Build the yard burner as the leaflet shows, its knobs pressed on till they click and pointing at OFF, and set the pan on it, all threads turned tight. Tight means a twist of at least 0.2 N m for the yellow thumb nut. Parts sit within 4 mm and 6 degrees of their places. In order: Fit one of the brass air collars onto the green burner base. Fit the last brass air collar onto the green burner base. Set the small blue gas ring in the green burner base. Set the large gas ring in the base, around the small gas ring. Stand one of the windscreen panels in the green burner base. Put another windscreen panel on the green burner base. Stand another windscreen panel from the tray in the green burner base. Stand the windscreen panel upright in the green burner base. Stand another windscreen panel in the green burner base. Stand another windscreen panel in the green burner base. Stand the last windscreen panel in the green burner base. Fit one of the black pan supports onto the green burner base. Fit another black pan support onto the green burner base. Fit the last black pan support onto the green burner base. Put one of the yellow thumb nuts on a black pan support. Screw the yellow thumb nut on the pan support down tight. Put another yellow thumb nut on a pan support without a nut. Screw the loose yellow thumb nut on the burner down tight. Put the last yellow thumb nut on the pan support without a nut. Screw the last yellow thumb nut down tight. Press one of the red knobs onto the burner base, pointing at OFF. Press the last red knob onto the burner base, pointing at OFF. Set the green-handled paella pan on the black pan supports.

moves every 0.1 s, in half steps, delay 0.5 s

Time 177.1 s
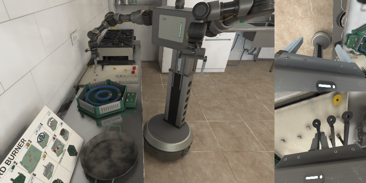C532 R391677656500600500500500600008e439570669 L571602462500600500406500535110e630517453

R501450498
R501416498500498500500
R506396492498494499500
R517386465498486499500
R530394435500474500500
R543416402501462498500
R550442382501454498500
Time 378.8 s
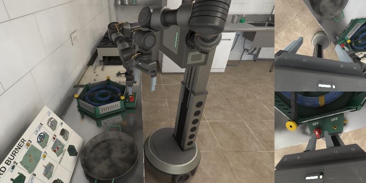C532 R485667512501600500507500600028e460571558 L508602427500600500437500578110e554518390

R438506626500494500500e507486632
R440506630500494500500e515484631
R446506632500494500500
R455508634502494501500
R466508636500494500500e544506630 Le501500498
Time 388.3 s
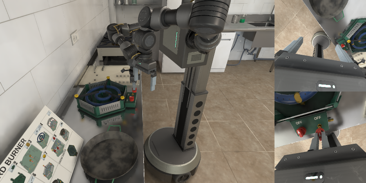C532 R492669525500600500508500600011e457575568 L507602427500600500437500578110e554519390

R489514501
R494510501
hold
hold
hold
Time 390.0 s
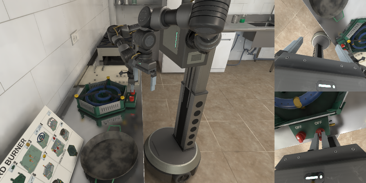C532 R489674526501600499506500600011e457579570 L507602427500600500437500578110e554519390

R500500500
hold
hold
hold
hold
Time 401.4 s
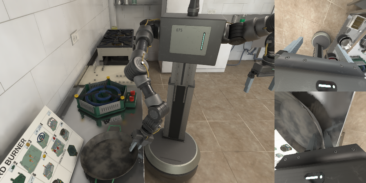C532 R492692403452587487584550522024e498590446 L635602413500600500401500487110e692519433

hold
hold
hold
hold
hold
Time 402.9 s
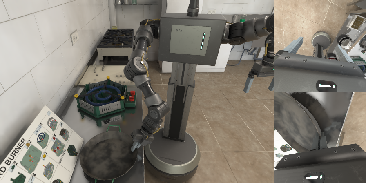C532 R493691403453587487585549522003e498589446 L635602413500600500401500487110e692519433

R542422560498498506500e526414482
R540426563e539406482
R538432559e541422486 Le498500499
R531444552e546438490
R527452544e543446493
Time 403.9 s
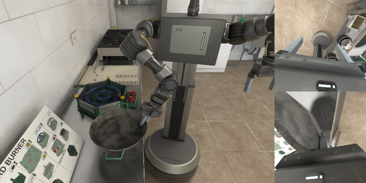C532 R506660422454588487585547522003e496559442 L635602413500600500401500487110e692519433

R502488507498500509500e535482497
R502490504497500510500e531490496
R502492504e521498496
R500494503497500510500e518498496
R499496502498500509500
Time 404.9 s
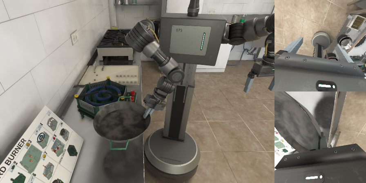C532 R510655428453587487584549522003e503549442 L635602413500600500401500487110e692519433

B500500480
B500500468
R495496504 L494498501 B500500457
B500500448
B500500441
B500500435
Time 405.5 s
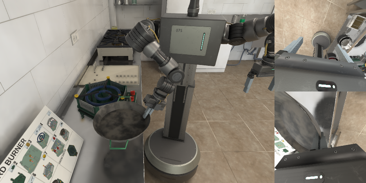C532 R509655428452587487584549521003e502550442 L635602413500600500401500488110e691519432

R500494503498502509500 B500500428
B500500423
R498494503500500507500 L499500502 B500500420
B500500419
B500500418
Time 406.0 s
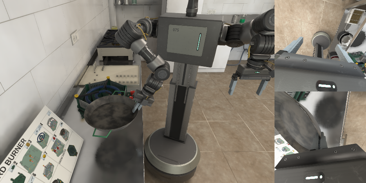C532 R492655442451587495587549507003e488550457 L613602406500600500400500505110e673519416

B500500420
L503498502 B500500425
B500500428
R503494500 B500500435
B500500441
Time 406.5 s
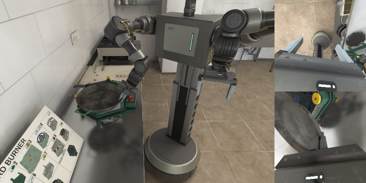C532 R470655472451587509585550482003e470550487 L576602403500600500405500532110e635519396

B500500450
L506500499 B500500459
B500500470
R502494497 B500500480
B500500491
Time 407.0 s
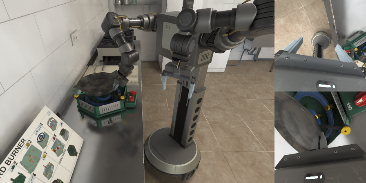C532 R457655506456587522577550460003e461550520 L540602410500600500418500557110e595519387

L505500496
R501494498
hold
L502498501
hold
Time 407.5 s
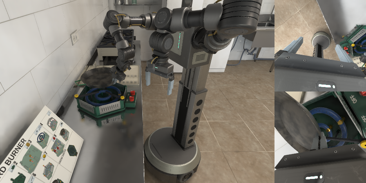C532 R454655524459587528570550449003e460550537 L523602418500600500427500568110e575519387

hold
hold
hold
R504496501504494505500
R506498502504490505500
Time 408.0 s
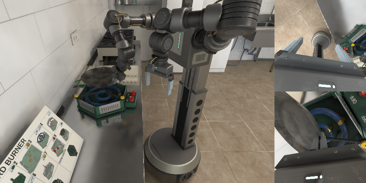C532 R454655524459587528570550449003e461550537 L523602417500600500427500568110e575519387

R506498502505484506500
R505496504505480506500
R503496502505472506500
R504496501504468505500
R506498502504466505500
R505498504504466505500
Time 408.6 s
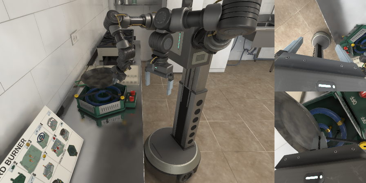C532 R455655524458587526572549452003e460550537 L523602417500600500427500568110e575519387

R505498504504464505500
R506498502504464505500e492496514
R507498500502464507500e493496515 Le497500500
R507498500502466507500e489496514
R504494501504468508500e491492511
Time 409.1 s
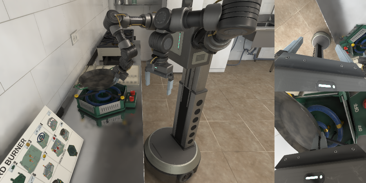C532 R456655524453587516582550471003e460549538 L523602417500600500427500568110e575519387

R506500502504474508500e495500509 Le498500499
R503496500501480508500e491500511
R504498501501484508500e490504513
R511504509501490508500e494514505
R514502511498496509500e498512499
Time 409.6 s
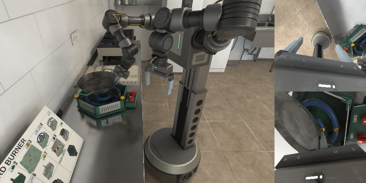C532 R457656524451587500587549499003e457550544 L523601417500600500427500568110e575519387

R516502512e501510488
R517506511e508508486
R508496506498500509500e505496484
R508502506e511500483
R503496502e505492486
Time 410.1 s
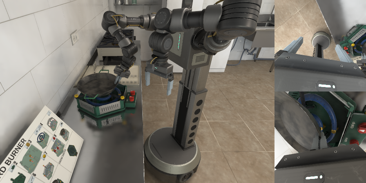C532 R459657525452587492586549516003e454553549 L523602417500600500427500568110e575520387

R504502505498500509500e507498485
Re507492485 Le498496499
R500498503e508496486
Re508496486
Re506488489
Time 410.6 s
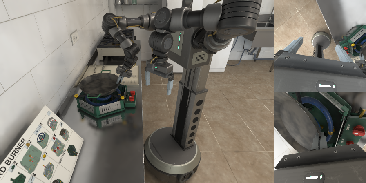C532 R461658527452587491586549516003e454555549 L523602417500600500427500568110e575519387

Re506494489
Re506494489
Re506494489
Re506494489
Re506494489
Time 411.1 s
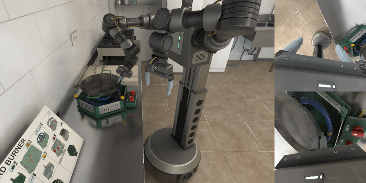C532 R462659527452587490586549516003e454556548 L523602417500600500427500568110e575519386

R503498500e508496483
R507502498e511502476 Le503500502
R511508496497502510500e514508468
R514514495e518516463 Le506510505
R510508493e516510467 Le505502504
R507516498e514516473 Le506508505
R501510498e509510482 Le505498504
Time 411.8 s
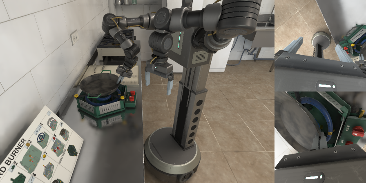C532 R462659527452587490586549516003e454556548 L523602417500600500427500568110e574519386

R499512502e508512483 Le503500500
R499510502e507508488 Le502500501
R499506502e505502491 Le501500498
R500502500500502507500e505494494
R501500498499502504500e501496498 Le501500498
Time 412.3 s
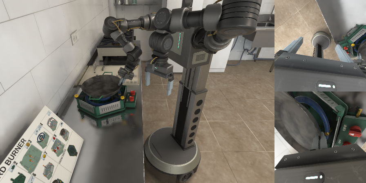C532 R465662526451587490585550515003e456560544 L523602417500600500427500568110e575519387

R500504497500502497519e496496505
Re498496503
hold
hold
hold
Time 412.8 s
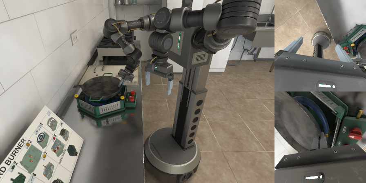C532 R465665527451586490585550515003e456563543 L523602417500600500427500568110e575519387

hold
hold
hold
R500500503
hold
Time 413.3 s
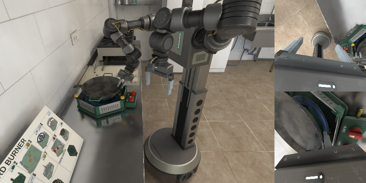C532 R465666526452587490586549514022e456562544 L523602418500600500427500568110e575519387

hold
hold
R509484502
R519466505
R531444506e528444454
R539428508501500498500e542414442
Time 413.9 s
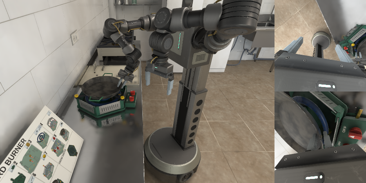C532 R465666527452587490586549514022e456562544 L523602417500600500427500568110e575519387

R540416513503500490500e527390481
R539412522506500479500
R533414526506500472500
R529424525506500469500e466418620
R522440517504500472500e478434604
R517458511503500480500e497440569
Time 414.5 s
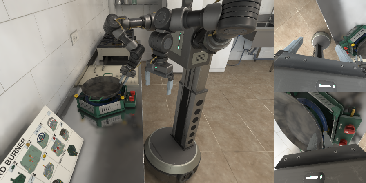C532 R470656528452587490586549514022e461553536 L523602418500600500427500568110e575519387

R510476503501498488500e511452531
Re507478513
R501498498501500498500
hold
hold
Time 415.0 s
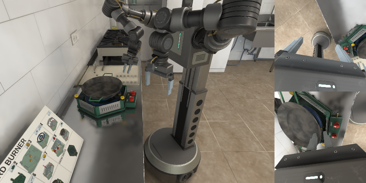C532 R478637533470595494594530516022e458530554 L523602418500600500427500568110e575519387

hold
hold
hold
hold
hold
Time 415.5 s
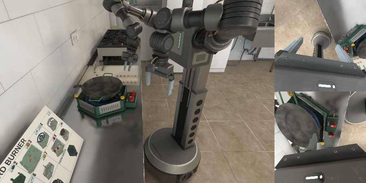C532 R479634533475597495595525517022e459524558 L523602417500600500427500568110e575519387

R500500500
hold
hold
hold
hold
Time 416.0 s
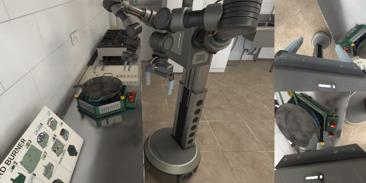C532 R479634533475597495595525517022e459524558 L523602417500600500427500568110e575519387

hold
hold
hold
hold
hold
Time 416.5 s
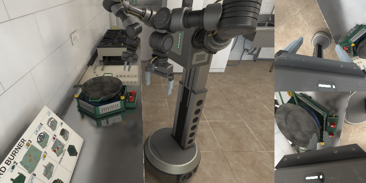C532 R479634533475597495595525517022e459524558 L523602417500600500427500568110e575519387

hold
hold
hold
hold
hold
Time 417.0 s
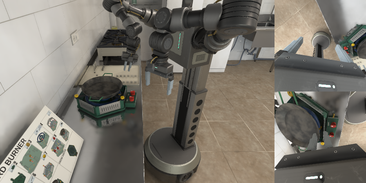C532 R479634533475597495595525517022e459524558 L523602418500600500427500568110e575519387

done
